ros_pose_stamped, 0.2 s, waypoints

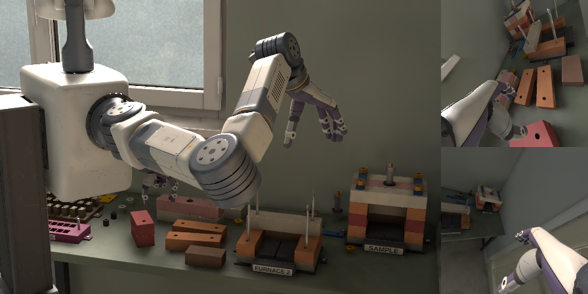R 420 -381 491, 0 0 -100, 100 0 0, 96, tips 15 -12 123, 21 106 124, 4 106 125, -13 107 122, -28 104 102. L 377 265 138, 0 0 -100, -99 10 0, 66, tips 15 -6 124, 23 -87 126, 6 -87 126, -10 -40 66, -22 -39 60. Base. Camera -459 -1431 896, 50 81 -30, 85 -53 0
right_pose: {position: {x: 0.4201, y: -0.3808, z: 0.4909}, orientation: {x: -0.707, y: -0.707, z: 0.000, w: 0.001}}
right_gripper: {position: 0.0960}
right_thumb: {thumb_x: 0.0150, thumb_y: -0.0120, thumb_z: 0.1231}
right_index: {index_x: 0.0211, index_y: 0.1057, index_z: 0.1242}
right_middle: {middle_x: 0.0040, middle_y: 0.1063, middle_z: 0.1253}
right_ring: {ring_x: -0.0125, ring_y: 0.1067, ring_z: 0.1216}
right_little: {little_x: -0.0281, little_y: 0.1044, little_z: 0.1022}
left_pose: {position: {x: 0.3765, y: 0.2653, z: 0.1382}, orientation: {x: -0.670, y: 0.743, z: 0.001, w: 0.000}}
left_gripper: {position: 0.0665}
left_thumb: {thumb_x: 0.0147, thumb_y: -0.0059, thumb_z: 0.1243}
left_index: {index_x: 0.0234, index_y: -0.0874, index_z: 0.1256}
left_middle: {middle_x: 0.0060, middle_y: -0.0874, middle_z: 0.1255}
left_ring: {ring_x: -0.0102, ring_y: -0.0404, ring_z: 0.0660}
left_little: {little_x: -0.0217, little_y: -0.0394, little_z: 0.0595}
base: {forward: 0.0000, left: 0.0000, turn_left: 0.000}

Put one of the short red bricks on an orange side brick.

right_pose: {position: {x: 0.4200, y: -0.3809, z: 0.4910}, orientation: {x: -0.707, y: -0.707, z: 0.000, w: 0.001}}
right_thumb: {thumb_x: 0.0149, thumb_y: -0.0120, thumb_z: 0.1231}
left_pose: {position: {x: 0.3317, y: 0.3024, z: 0.1096}, orientation: {x: -0.619, y: 0.785, z: 0.002, w: -0.002}}
left_gripper: {position: 0.0669}
left_thumb: {thumb_x: 0.0147, thumb_y: -0.0054, thumb_z: 0.1243}
left_index: {index_x: 0.0233, index_y: -0.0872, index_z: 0.1256}
left_middle: {middle_x: 0.0060, middle_y: -0.0872, middle_z: 0.1255}
left_ring: {ring_x: -0.0102, ring_y: -0.0406, ring_z: 0.0658}
left_little: {little_x: -0.0214, little_y: -0.0394, little_z: 0.0597}
